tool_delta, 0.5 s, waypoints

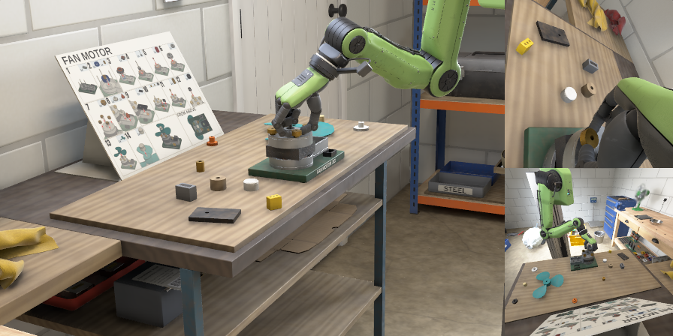R 72 393 1518, -9 98 20, -91 0 -41, 9, tips 18 30 107, 17 64 109, 7 44 69, -10 41 62. Base. Camera 491, -1 29 96, 100 4 0

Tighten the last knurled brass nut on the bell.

R500501500500499502500t487500500i513498499m500500499r500500499 B500500501
